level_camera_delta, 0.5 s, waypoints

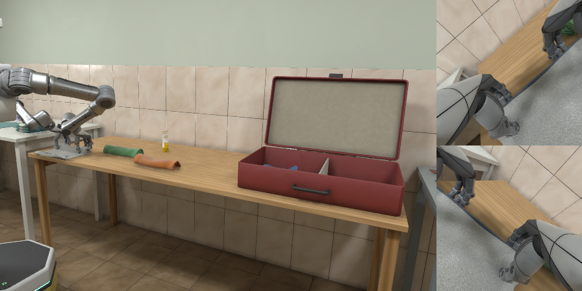R -854 495 1989, 0 100 0, 34 0 94, 43, tips 13 19 134, 24 78 135, 6 77 135, -11 78 131. L -1018 494 2067, -1 100 0, -53 0 -85, 41, tips 13 -19 134, 25 -77 135, 7 -77 135, -12 -77 131. Base. Camera 518, 1 22 98, 100 -3 0

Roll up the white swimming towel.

R500500500500500500475t501508500i500493500m500490499r500490500 L500500500500500500484t501493500i500509500m500510500r500508500
